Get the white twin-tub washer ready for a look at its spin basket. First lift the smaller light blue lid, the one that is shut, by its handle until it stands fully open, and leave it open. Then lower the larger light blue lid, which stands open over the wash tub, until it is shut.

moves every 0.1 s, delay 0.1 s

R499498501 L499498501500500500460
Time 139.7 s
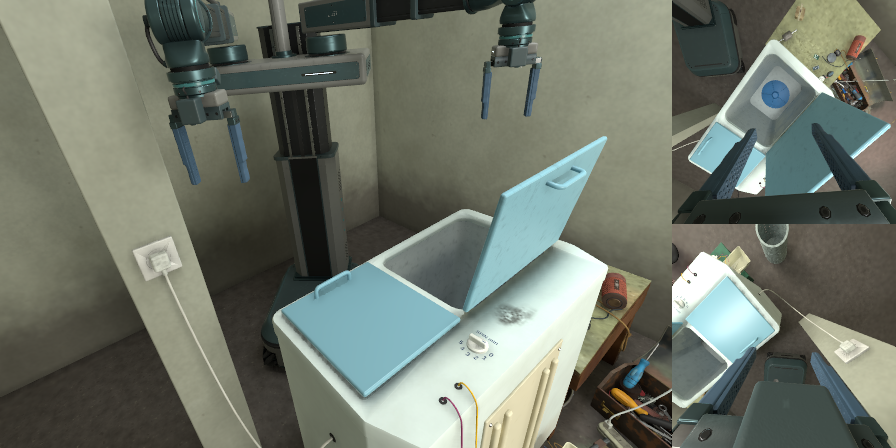C528 R441551397499600500401499515080e438488422 L592551457500600500599500486080e574488477

R499498503499500499500 L497498501500498499460
R500498505498500499500 L493498501499494498460
R500498508497500498500 L487498502499489497500
R500498510496500497500 L482497502498484495500
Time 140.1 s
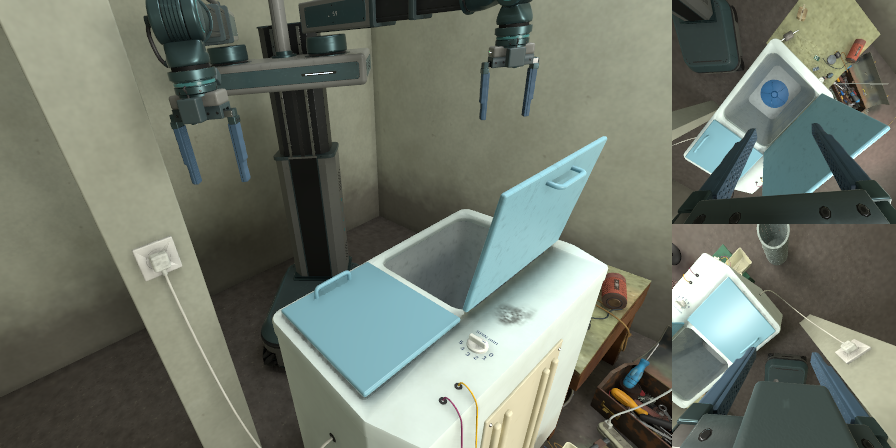C528 R442551399501600498401501515080e437488425 L589551457503600499600497495069e571488477

R500497511494500496500 L480497500497482494460
R500497511494501496500 L479497500497482495471
R500497512494501497500 L479497499496482495500
R500497511495500497500 L479497499495481495500
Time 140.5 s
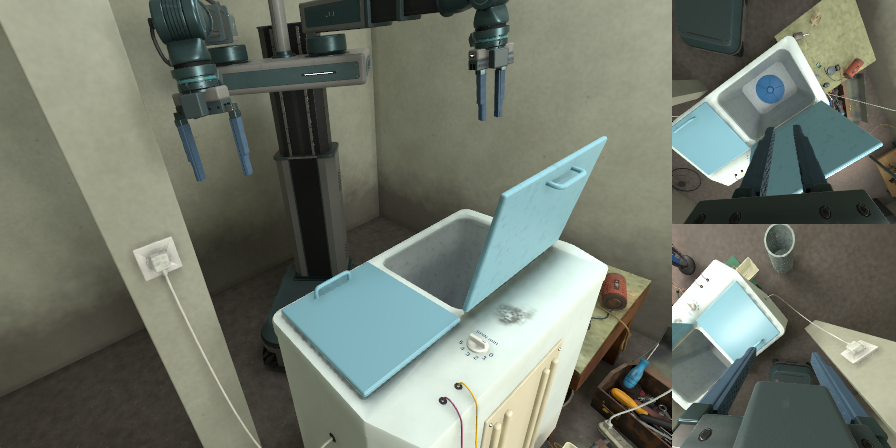C528 R442551403506599490401507515080e435488434 L581551457511599497597490521026e558488480

R501496512495500496500 L478496499495481495500
R500496512494500496500 L478496498495482496500
R500496512494500496500 L477496497494482496500
R500495512495501497500 L477496497493482496500
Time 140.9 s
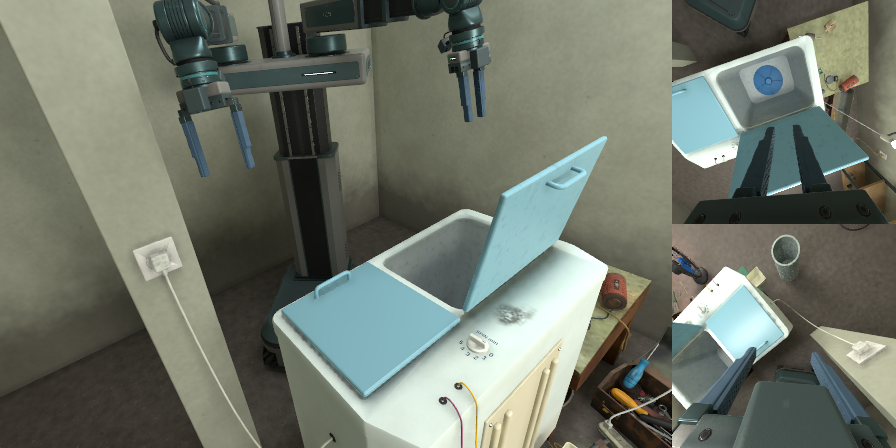C528 R443550407510598483402513515080e433488441 L573550455518598494589486544026e549488481

R500495511495501497500 L477495496492482496500
R501494511494500496500 L476495496492483497500
R501494512494500496500 L475495495491483497500
R500494513495500497500 L475494495490483498500
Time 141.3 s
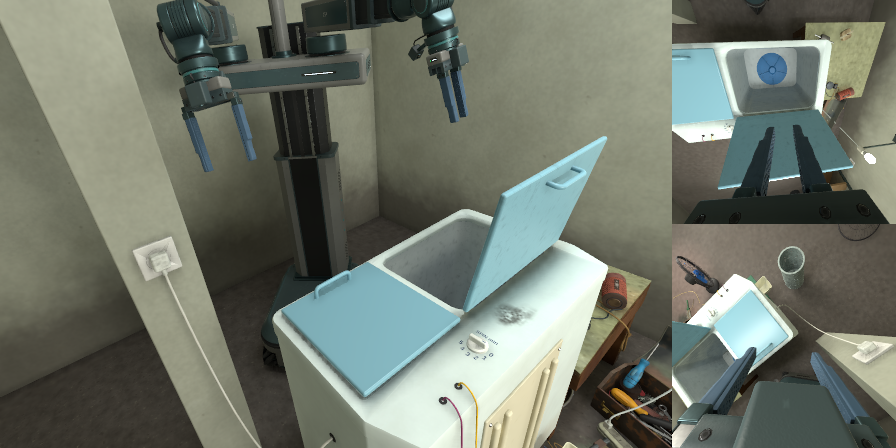C528 R443548411516595474403520514080e430488452 L562549453526596488571489569026e534488484

R500494512495500497500 L474494494489483498500
R500493512494501496500 L474494493489484499500
R500493512494501496500 L473494492489484499500
R500493513494500497500 L472493492488484500500
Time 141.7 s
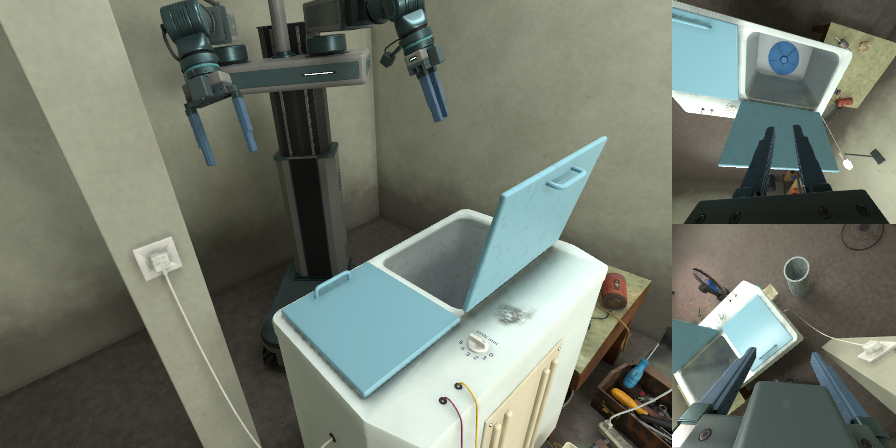C528 R444546416520592467404525513080e428488462 L551547449532592480552500585026e522488486

R500493513495500497500 L471493491488485501500
R499492513495501496500 L471493491487485501500
R499492512494501496500 L470492490487485502500
R499492512494500497500 L469492490486486502500
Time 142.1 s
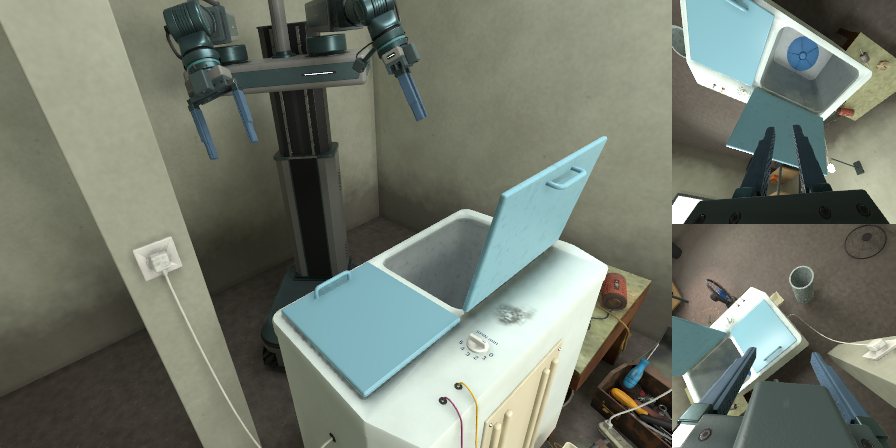C528 R444544421524588459406531511080e425488471 L539544445536589471532517593026e510488488

R499492513494500497500 L468492489486486503500
R499491513494501497500 L468492489486487504500
R499491513494501496500 L467492488486487505500
R499491513495500496500 L465491488485488506500
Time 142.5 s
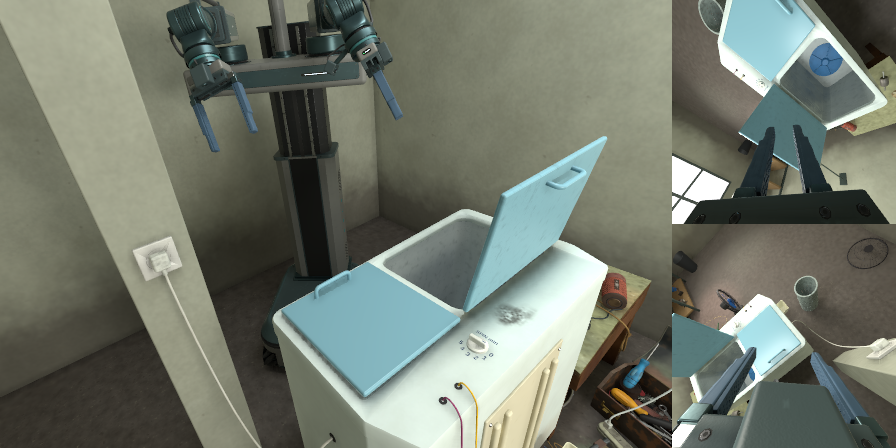C528 R444541426528583452407536509080e423488481 L525541440538584461512537592026e499488490

R499491513495500497500 L464491488485489507500
R499490513494501497500 L464491488485489507500
R499490514494501497500 L464490488486489508500
R498490513495501497500 L463490489486490509500
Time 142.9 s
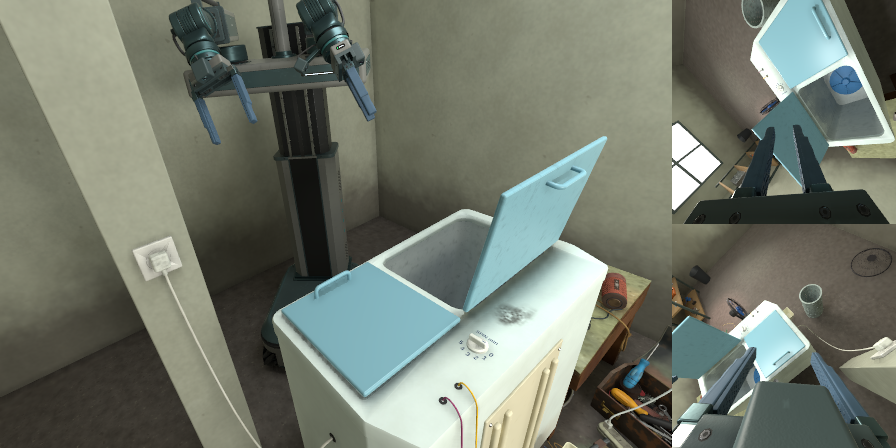C528 R443538430530579446409540507080e422488487 L512538435538579452496554584026e490488491

R498490513495500496500 L463490489486491509500
R498489513494500496500 L463490489486491510500
R498489514494501497500 L462490488486491511500
R498489514494501497500 L461490489486491512500
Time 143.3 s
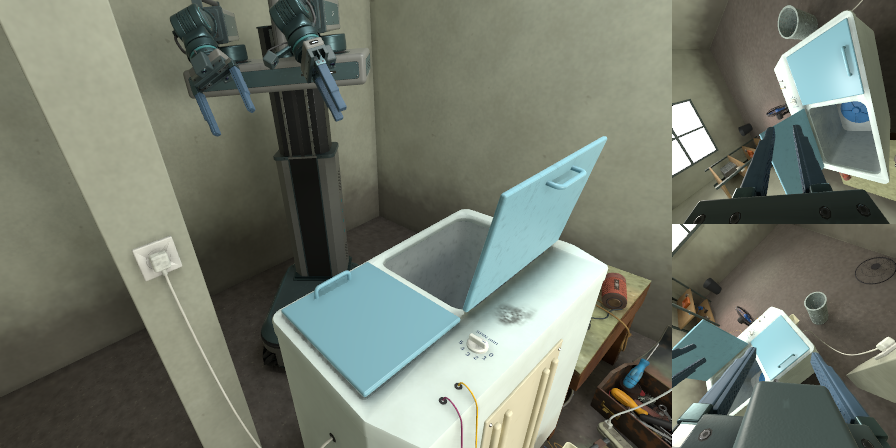C528 R442534436534572439411545504080e419488499 L494534429534573440474568568026e477488492

R499490513495501497500 L465491491488492511500
R498491510496500498500 L472492493491494508500
R499494507497500498500 L482495496494497505500
L492497499497499503500
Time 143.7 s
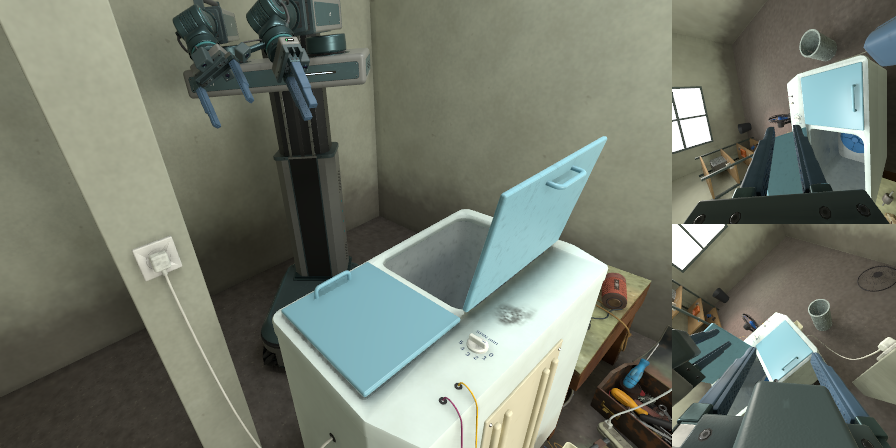C528 R442531440536567435413549502080e417488505 L482531426531568434459572556026e469488492

hold
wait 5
L500499502
hold
hold
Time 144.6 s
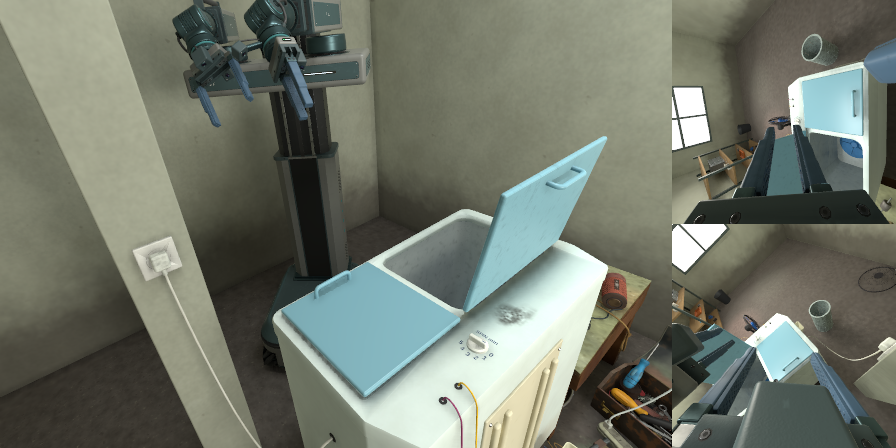C528 R442530440536567435413549502080e417488506 L482531426530568433459572555026e469488493

hold
R500500501
R500502501e500503500 L500502501e500503500
R500506501e500507500 L500506501e500507500
R500510501e500511500 L500510501e500511500
R500513501e500514500 L500513501e500514500
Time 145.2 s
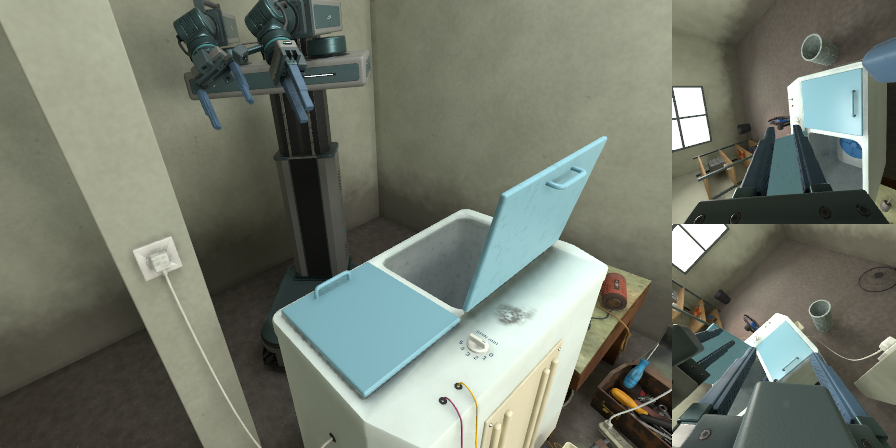C528 R442532440536567435413549502080e417490506 L482533426530568433459572555026e469490493

R500517501e500518500 L500516501e500518500
R500520501e501520500 L500519501e500520500
R500523501e501522499 L500523501e500522499
R500526501e501523498 L500526501e501523498
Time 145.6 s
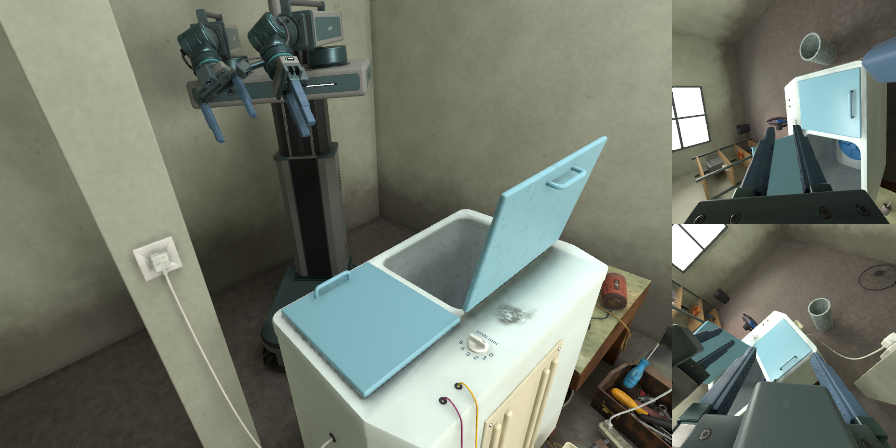C528 R442540440536567435413549502080e417497506 L482541426530568433459573555026e469497493

R500528501e502523498 L500527501e501523497
R500526501e501523499 L500526501e501523498
R500525501e501523500 L500525501e500523499
R500525502e501523500 L500525501e500523499
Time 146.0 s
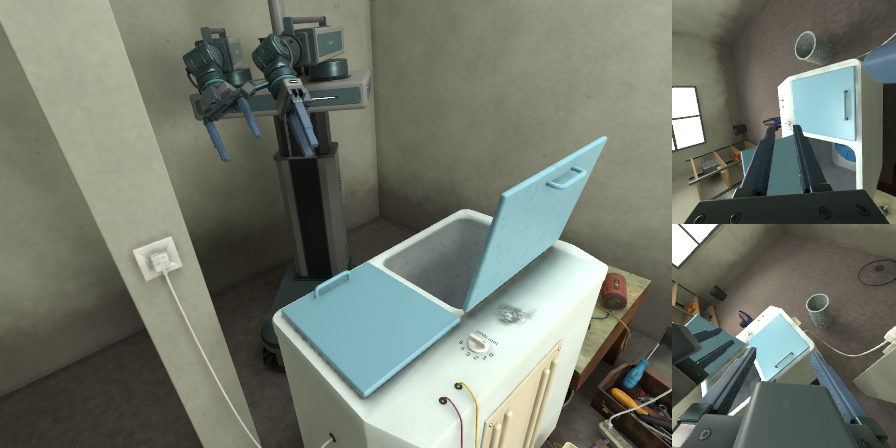C528 R442552440535568436412548503080e417509505 L482553426530569434458571556026e469509492

R500525501e501523500 L500525501e500523500
R500526501e501523499 L500526501e501523499
R500526501e501523499 L500525501e500523499
R500525501498500499500e500523500 L500525501e500523500
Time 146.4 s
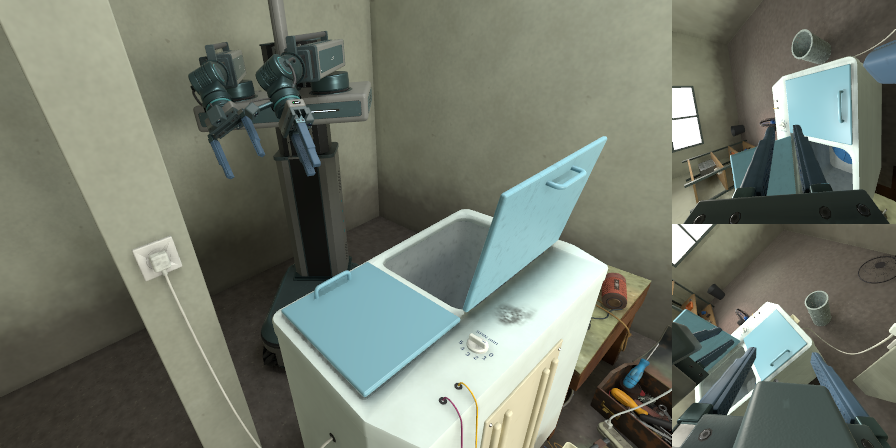C528 R442561440535568436412548503080e417517505 L482562426530570435458571556026e469517492

R500525501e500523500 L500525501e500523500
R500524501e500523500 L500524501e500523500
R500524501e500523500 L500524501e500523500
R500525501e500523500 L500524502e500523500
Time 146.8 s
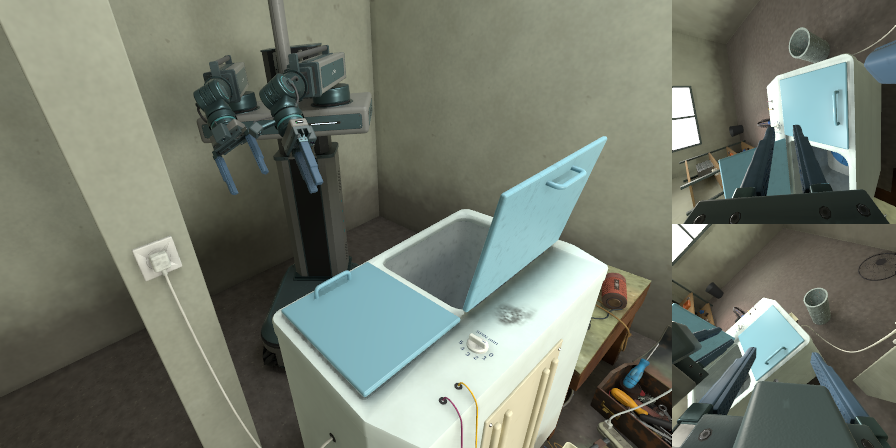C528 R442571440535568436412548503080e417527505 L482572426530569434458571556026e469527492

R500525501e500523499 L500525501e500523500
R500525501e500523499 L500525501e500523499
R500525501e500523500 L500526501e500523499
R500526501e500523499 L500526501e500523499
